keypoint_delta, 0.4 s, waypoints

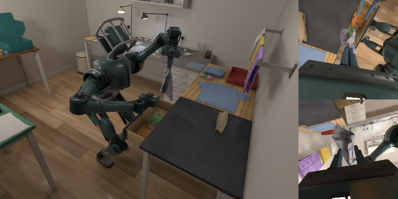R 79 617 940, 50 20 84, -86 1 51, 36. L 158 445 1036, 1 100 1, -94 1 35, 2. Base. Camera 1592, 4 57 82, 100 -6 0

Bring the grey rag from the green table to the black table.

R490500513500500501500500501 L500500500507500503493500497 B500500500
